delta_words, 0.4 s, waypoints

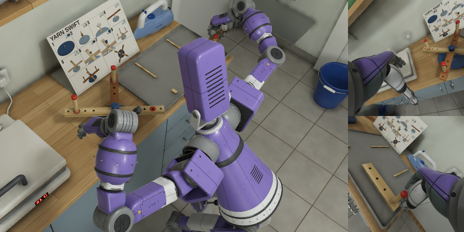R 315 1343 1528, 0 100 0, -96 0 27, 21, tips 15 22 124, 15 72 125, 7 44 74, -10 40 66. L -156 1129 740, 0 100 0, 87 0 -50, 96, tips 15 12 123, 21 -106 124, 4 -106 125, -13 -107 122. Base. Camera 1465, 6 80 60, 100 -8 0

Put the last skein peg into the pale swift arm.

R right 0 close 6t500504500i500495500m500500500r500501500 B500500500
